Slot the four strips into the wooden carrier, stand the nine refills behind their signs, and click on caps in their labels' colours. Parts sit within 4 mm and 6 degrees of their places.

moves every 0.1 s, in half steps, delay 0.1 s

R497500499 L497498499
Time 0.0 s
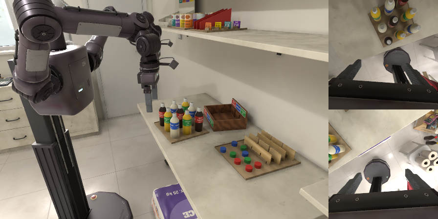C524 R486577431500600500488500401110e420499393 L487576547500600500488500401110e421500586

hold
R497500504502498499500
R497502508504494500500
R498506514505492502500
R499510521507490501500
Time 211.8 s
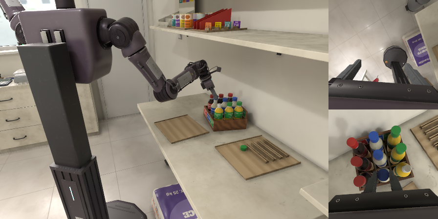C524 R577620544547588496490501400028e499579473 L359537588500600500596500472110e311462530

R497528499
R498524496
R498530496
R499532498
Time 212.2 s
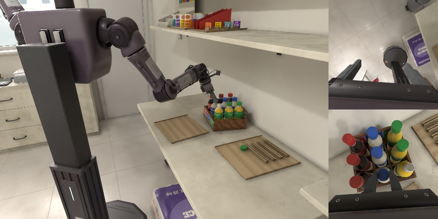C524 R576624544548587496490501400028e499579472 L359537588500600500596500472110e311462530

hold
R501532497
hold
hold
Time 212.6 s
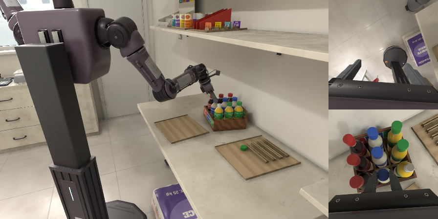C524 R577624544549587496490501401028e499578472 L359538588500600500596500472110e311462530

R500518496498498505510
R500506496498498505513
R500504496500500504500
R501500497
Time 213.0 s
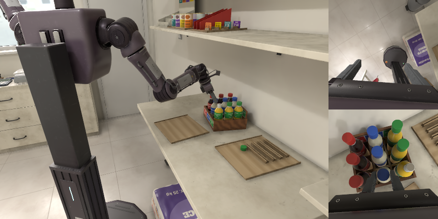C524 R576624544548588495491500400040e499579472 L359538588500600500596500472110e311462530

hold
R493490494
R495472494
R499454494
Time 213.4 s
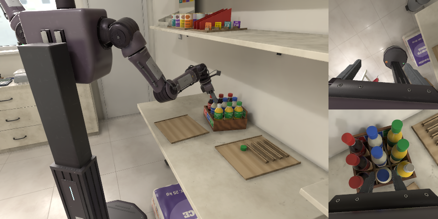C524 R576623544547588496490500400041e498579472 L359537588500600500596500472110e311462530

R505452482500498500500
R510462464500496500500
R517478437500494500500
R521492415500492500500
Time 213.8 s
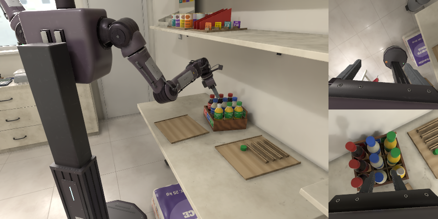C524 R578614538547588497493500400041e499579469 L360537588500600500596500472110e311462530

R524502400500492500500
R525510398500490500500
R524526402500490500500
R523540409500492500500
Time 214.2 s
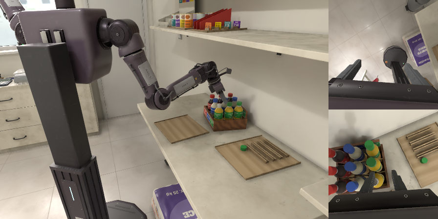C524 R584616517547588501500501400041e490584461 L359537588500600500596500472110e311462530

R522550412500492500500
R522558412497492499500
R521560413499492498500
R521560413500492500500
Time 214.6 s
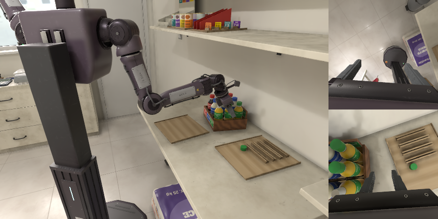C524 R589628497547588503507500400041e481587458 L359537588500600500596500472110e311462530

R521560413500492500500e498498487
R521560415500492500500
R521558417500494500500
R518552425500494500500
